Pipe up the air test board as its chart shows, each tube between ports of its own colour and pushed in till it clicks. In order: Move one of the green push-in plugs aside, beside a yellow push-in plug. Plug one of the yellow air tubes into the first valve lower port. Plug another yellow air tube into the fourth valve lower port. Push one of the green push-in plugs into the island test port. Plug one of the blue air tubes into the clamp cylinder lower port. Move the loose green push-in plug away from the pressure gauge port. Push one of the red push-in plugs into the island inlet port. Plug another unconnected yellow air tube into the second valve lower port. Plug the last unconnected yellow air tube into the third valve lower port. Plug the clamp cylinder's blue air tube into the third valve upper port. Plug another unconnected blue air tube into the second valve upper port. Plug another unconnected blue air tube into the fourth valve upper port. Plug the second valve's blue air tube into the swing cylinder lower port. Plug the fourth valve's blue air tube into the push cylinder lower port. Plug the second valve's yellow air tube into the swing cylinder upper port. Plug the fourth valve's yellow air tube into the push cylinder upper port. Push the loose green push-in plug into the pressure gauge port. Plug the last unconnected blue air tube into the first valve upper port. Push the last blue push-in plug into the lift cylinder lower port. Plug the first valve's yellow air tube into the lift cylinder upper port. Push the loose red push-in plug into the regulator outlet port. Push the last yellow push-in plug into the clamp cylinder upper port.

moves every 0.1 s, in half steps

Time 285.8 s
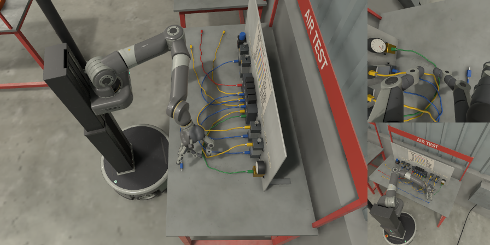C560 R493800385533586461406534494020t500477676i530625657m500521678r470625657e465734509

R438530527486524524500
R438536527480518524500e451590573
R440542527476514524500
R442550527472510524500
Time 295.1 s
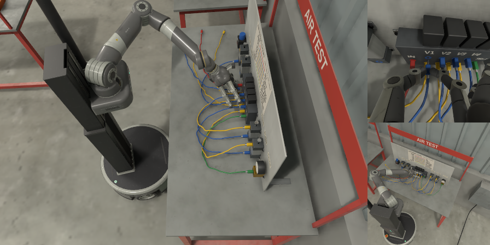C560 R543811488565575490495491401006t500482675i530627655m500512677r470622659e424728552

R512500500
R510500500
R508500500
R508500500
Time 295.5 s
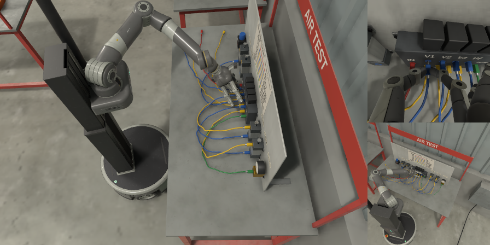C560 R545811488565575490495491401006t500482675i530627655m500512677r470622659e425728551

R508500500
hold
R506502500
hold
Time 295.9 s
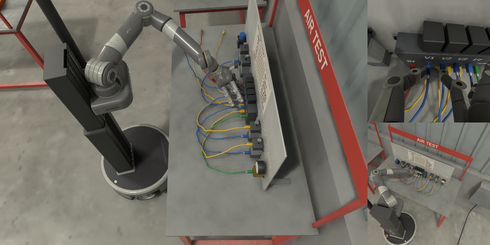C560 R546811488565575490495491400006t500482675i530627655m500512677r470622659e426728551

hold
hold
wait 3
R510502500
R516502500
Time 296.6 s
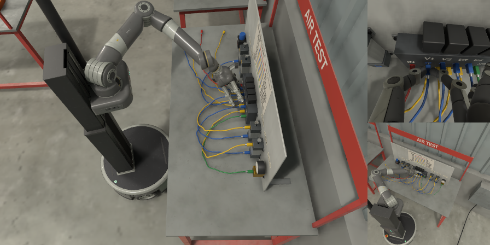C560 R547811488565575490495491400006t500482675i530627655m500512677r470622659e426728550

R520502500
R522504500
R522504500
R520502500
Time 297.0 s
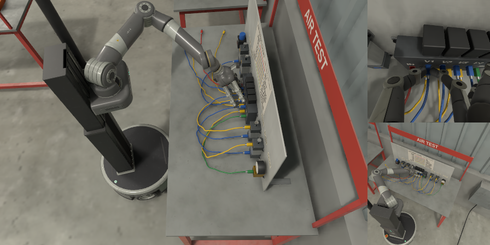C560 R548811488565576490495491401006t500483674i530627655m500512677r470622659e428728549

hold
R520502500
R518502500
R516502500
R510502500
R506502500
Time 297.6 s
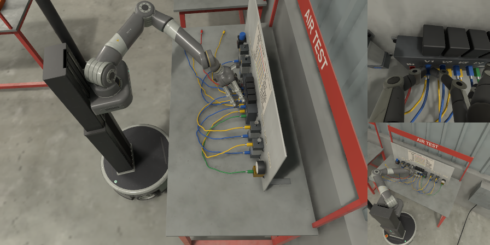C560 R548811488565576490495491400006t500483674i530627655m500512677r470622659e428728549

R500502500
R498502500
R498502500
hold
hold
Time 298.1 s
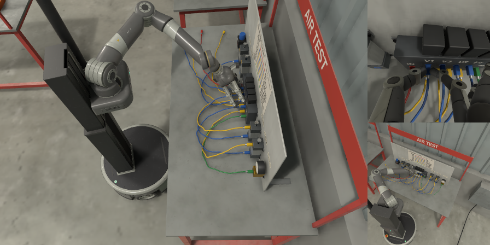C560 R548811488565575490495491400006t500483675i530627655m500512677r470622659e427728550

hold
Rt500515494m500477489r500503497
R500500500t500499500m500499500r500501500
R502500500t500499500m500501500
Rt500498500m500502500
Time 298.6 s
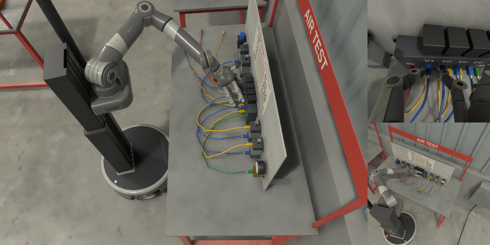C560 R548811488565575490495491400011t500480675i530627655m500515678r470622659e427728550

R502498500t500497500m500502500r500499501
R498494500r500497503
R488484504504502498500m500501499r500498502e490492504
R474472510510506498500t500501500m500503500r500502499e476478510
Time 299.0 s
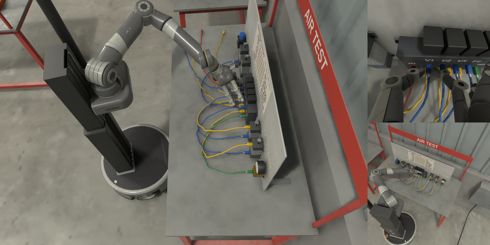C560 R546809489565575491494494400015t500478675i530627655m500516677r470621661e426727550

R458462521514506498500t500500501i500499501m500504500r500503497
R450458533516504500500i500498501m500504501r500504497
R445462545516504508500t500499501
R445468555516502518500t500499500i500499501r500501499
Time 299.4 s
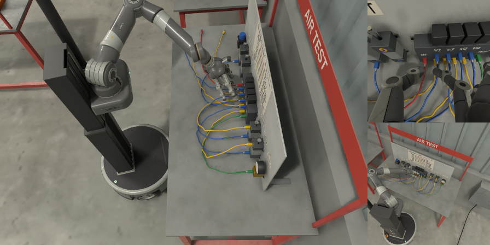C560 R534800498563578498490506401019t500478676i530624657m500520678r470624658e416715552

R449474563508494526500e468424488
R451480565496486528500r500502498
R453486565486480522500
R455490563482474514500
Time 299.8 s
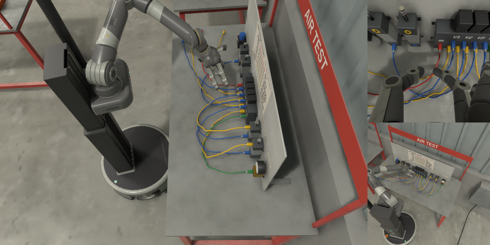C560 R523797512549587501501500400020t500477676i530625657m500521678r470623659e407703552

R459492560480472508500
R463496556480470504500
R463498556480470500500e442506515
R463500554482468496500e440508513
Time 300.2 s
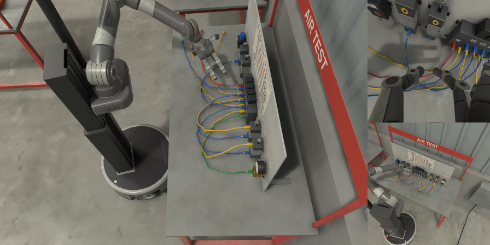C560 R515796525548588498524485404020t500477676i530625657m500521678r470623659e395702555

R465502554484468494500
R467502552486468494500
R465504550490468494500
R465506552492466494500
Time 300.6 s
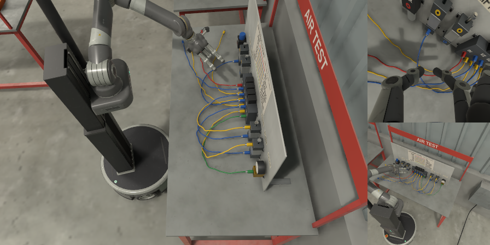C560 R507796537553585503546474415020t500477676i530625657m500521678r470623659e383701556

R465506552494466494500
R465506552496466494500e464494498
R465510552498466494500
R465512554500466494500
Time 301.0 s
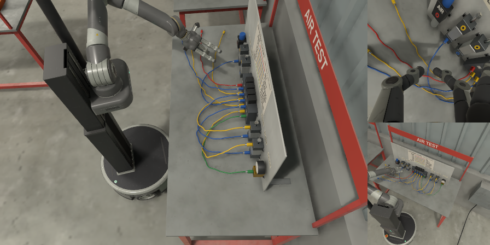C560 R499798549555583514566468432020t500477676i530625657m500521678r470623659e374700555

R467512552504464496500
R467512552506464500500
R467514554508464502500
R467516552508466502500
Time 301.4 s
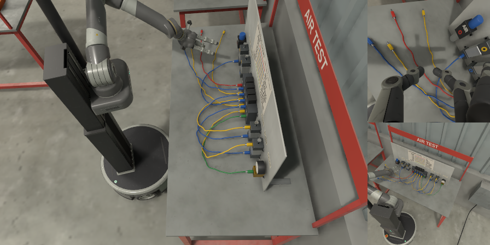C560 R492801561549581532582470451020t500477676i530625657m500521678r470623659e372699554

R469518550510466504500
R469518550512466508500
R471520550512466510500
R473522548512468510500e544502501
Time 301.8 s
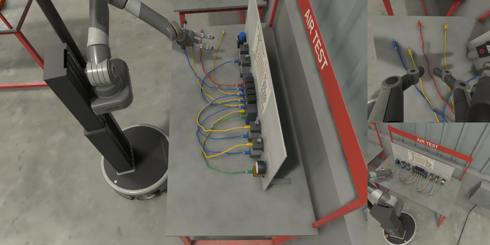C560 R485806573534580549593477472020t500477676i530625657m500521678r470623659e378698554

R473522546512468514500
R473524544512468516500
R477524542512468516500
R477526542510468516500
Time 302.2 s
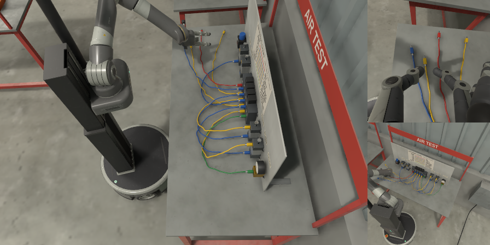C560 R479811584512578561599489495020t500477676i530625657m500521678r470623659e390698554

R477530542508468516500
R476532540508470516500e560528501
R473538542504474514500e540536506
R471542544502480508500
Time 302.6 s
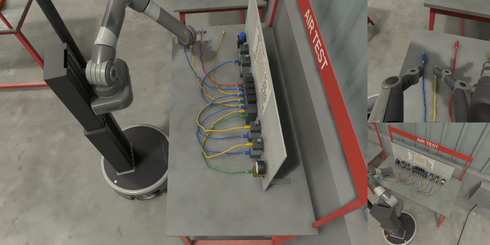C560 R472819594491576565599499516020t500477676i530625657m500521678r470623659e401704554

R476538538500488504500
R484528526500494502500
R492514510
R498504502
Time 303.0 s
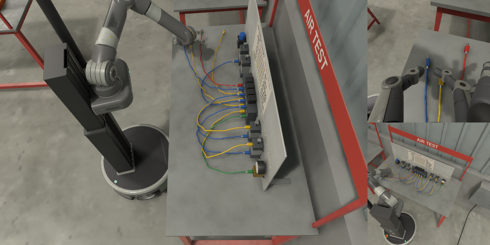C560 R469824599487575564598500520020t500477676i530625657m500521678r470623659e402709555

hold
hold
R496510510
R492518522500502500500
R490526528
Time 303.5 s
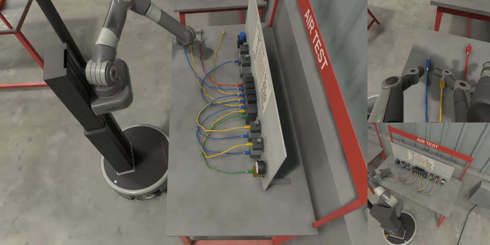C560 R468826601487576564598500520020t500477676i530625657m500521678r470623659e402711556

R492530530500502500500
R494532520e490534512
R496528514500502500500e492530510
R498524506e500516504
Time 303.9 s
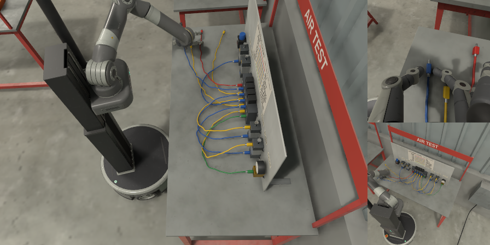C560 R467832606487576564598500519020t500477676i530625657m500521678r470623659e400717559

R500516502e502510502
Rr500502498
Rr500502498
Rr500502498
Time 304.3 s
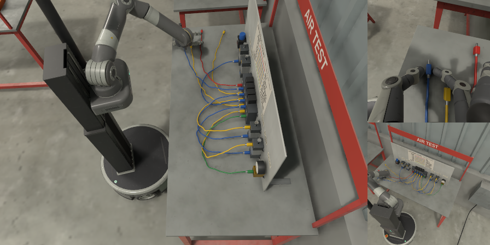C560 R467834607490576564598498518020t500477676i530625657m500521678r470625657e399718559

Rt500499500
Rt500504500m500496500r500500499
Rm500495500
Rm500495500r500499500
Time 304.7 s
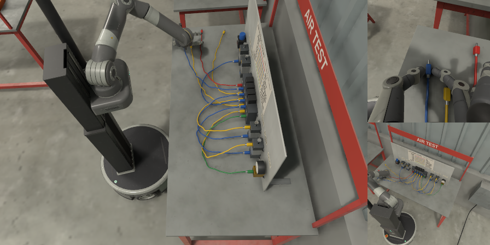C560 R467834607490576564598498518014t500480676i530625657m500517678r470624658e399718559

Rt500505500m500495500
Rm500495500r500501499
Rt500505498m500492497r500501499
Rt500517493i500496503m500473487r500498502
Rt500528486i500493506m500459475r500494505
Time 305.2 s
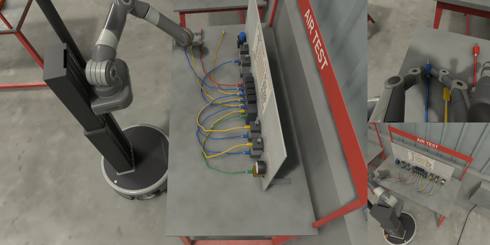C560 R467834607490576564598498518008t500482676i530623658m500514678r470624658e399718559

Rt500531483i500493506m500455470r500490508
Ri500492506r500489509
R496510500t500530484i500492506r500488509
Ri500492506m500455471r500488509
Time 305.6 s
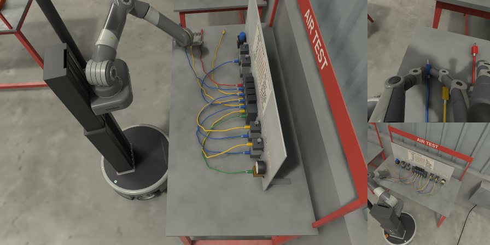C560 R468834606491576564598496518006t500484675i530614666m500513678r470620661e399718559

R494510500i500492505
Ri500492505r500489508
Ri500498501r500495504
Ri500516488r500507494
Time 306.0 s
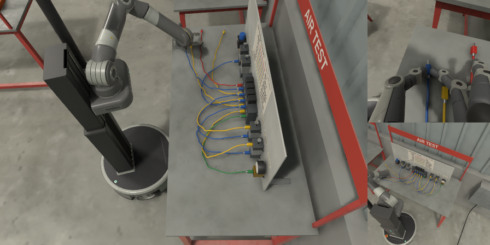C560 R468834606492576565598495518006t500484675i530605671m500513678r470618663e398718559

hold
Ri500516487r500506494
Ri500509493r500505495
hold
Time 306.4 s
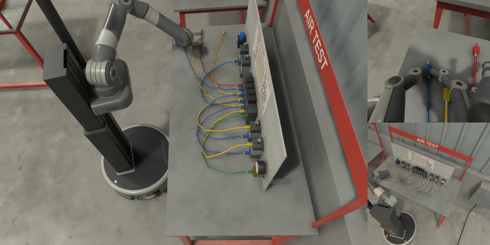C560 R467834607490576564598497518006t500484675i530624657m500513678r470623658e399718559

Rr500505495
hold
hold
hold
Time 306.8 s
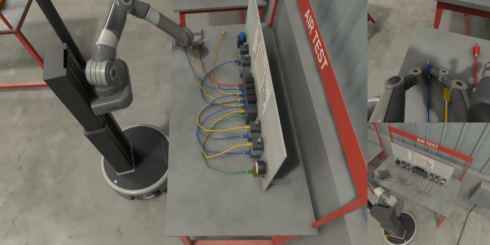C560 R467834607490576565598498518006t500484675i530626655m500513678r470625656e399718559

R502490496500506504500
R504470492500512504500
R514452480500520502500
R524446468500526498500
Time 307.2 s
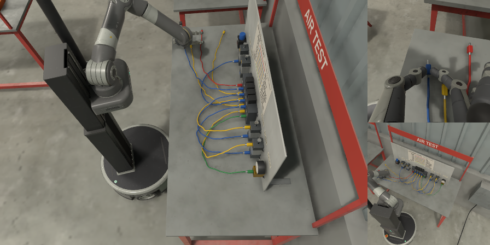C560 R469828604495576565600498509006t500484675i530626655m500513678r470625657e397712558

R535454458502530496500e474466494
R543464451500534496500e476478496
R547472445500536496500e480482496
R549476443500536494500e482486498
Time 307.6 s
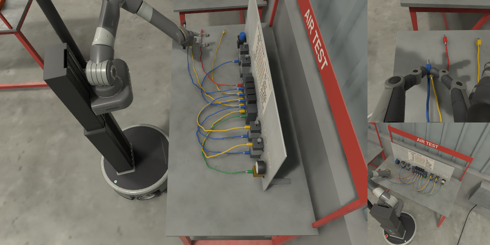C560 R478820594514575564599496483006t500484675i530626655m500513678r470625657e392706557

R551480443498536494500e484494500
R551484445498534494500
R551490443498534494500
R551494443498536494500
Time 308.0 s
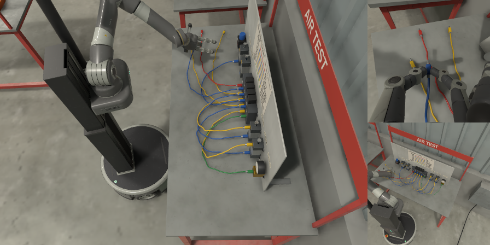C560 R490816580534575557590492458006t500484675i530626655m500513678r470625657e389705557

R551496443498536494500
R551496445496536494500
R551498443496538496500
R551498443496538496500
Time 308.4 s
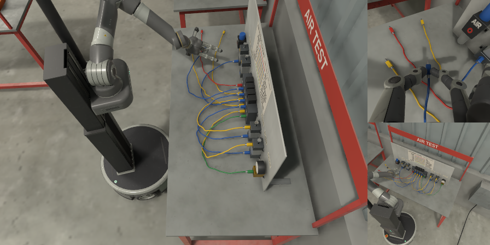C560 R501815567550574544575488434006t500484675i530626655m500513678r470625657e389706557

R553498443496536494500
R553498445494536496500
R553498445494536496500
R553498447494536496500
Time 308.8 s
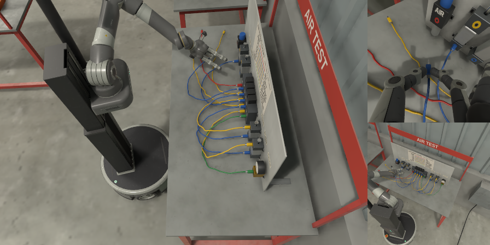C560 R513815554562574526553484417006t500484675i530626655m500513678r470625657e392707557

R551500447494536496500
R551500447494536498500
R551500447494536498500
R551500449494536498500
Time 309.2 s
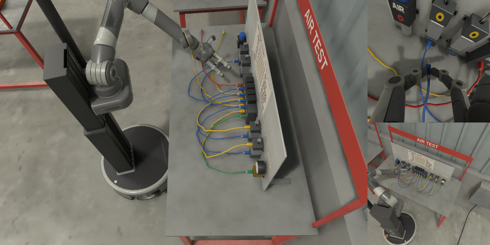C560 R525815541568573504528480406006t500484675i530626655m500513678r470625657e401705554

R551506451494536500500
R553508455494534500500
R550516461494530500500
R542526471496526500500
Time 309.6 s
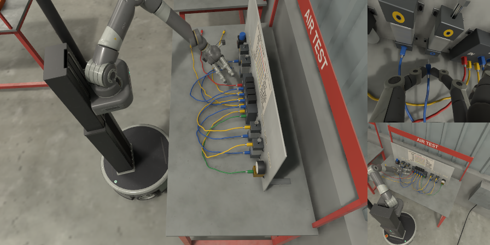C560 R536817530566573483503476403006t500484675i530626655m500513678r470625657e421696542

R532532482498520500500
R522532490498512500500
R510520496
hold
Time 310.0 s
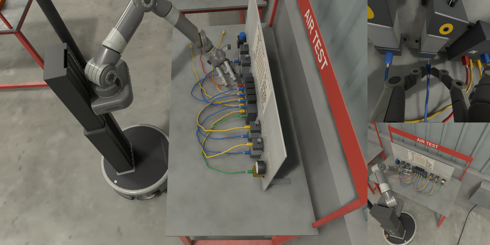C560 R541823527564572475492474404006t500484675i530626655m500513678r470625657e431700538

hold
R500498500500500500500
hold
R500500500
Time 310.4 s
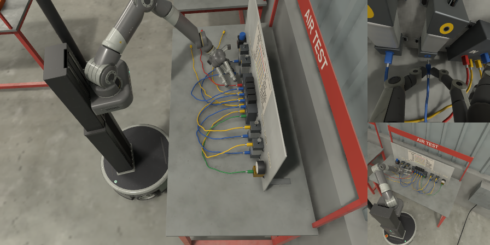C560 R541823527564572475492474404006t500484675i530626655m500513678r470625657e431700538

hold
hold
hold
hold
hold
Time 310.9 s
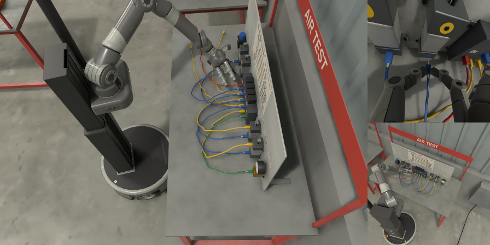C560 R541823527564572476493474404006t500484675i530626655m500513678r470625657e431700538

R508500500
R514500502500498500500
R516500500
R514500500
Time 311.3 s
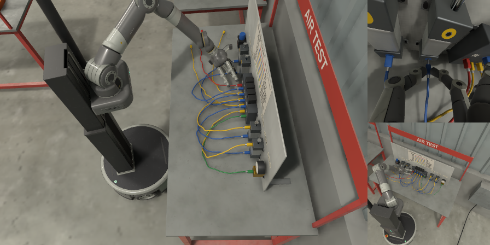C560 R544823528565572476493474404006t500484675i530626655m500513678r470625657e433700537

R510500500
R508500500
R510500500
R510500498
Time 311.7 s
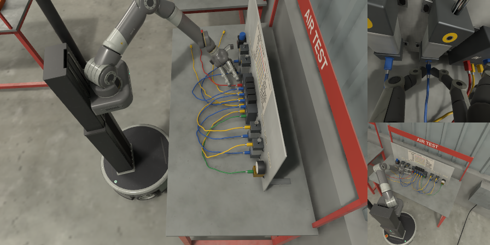C560 R545823528565572476493474404006t500484675i530626655m500513678r470625657e434701536

R508500498
hold
hold
hold
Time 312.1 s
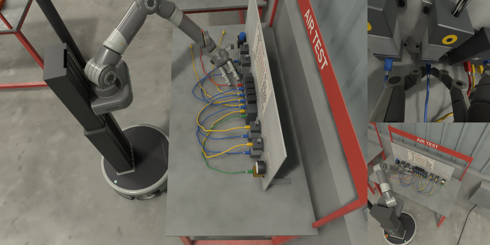C560 R546823528565572476493474404006t500484675i530626655m500513678r470625657e435701535

hold
R510502500
R516502500
R520502498e512510496
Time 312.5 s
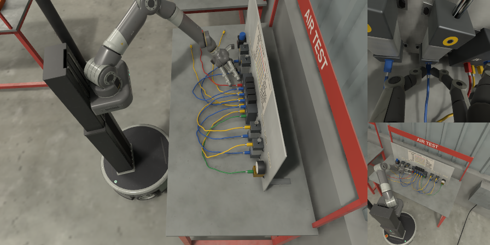C560 R547823528564573476493474404006t500484675i530626655m500513678r470625657e436701534

R524504498
R524504498
R520504498
hold
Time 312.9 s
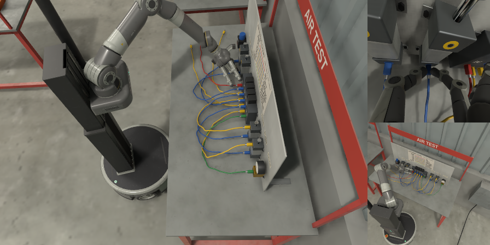C560 R548823528564573476493474404006t500484674i530626655m500514678r470625657e437702534

R520502498
hold
R516502498
R510502498
R506502498
R502504498
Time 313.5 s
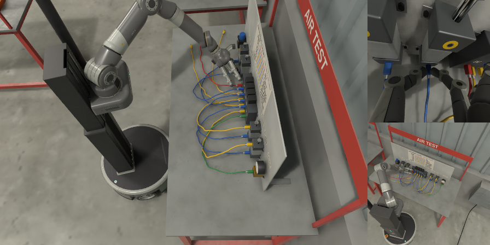C560 R548823528564573476493474404006t500484674i530626655m500514678r470625657e436701534

R498504498
hold
R498502500
hold
hold
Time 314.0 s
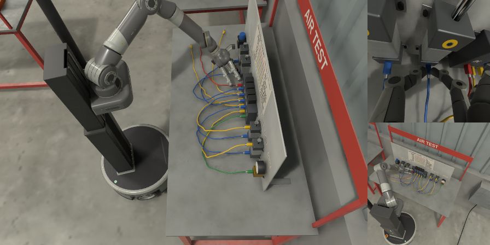C560 R548823528565572476493474404006t500484675i530626655m500513678r470625657e436701535

R500502500t500515493m500475488r500502499
Rt500500499m500499500r500501500
R502500500t500498500m500501500
Rt500498500m500502500
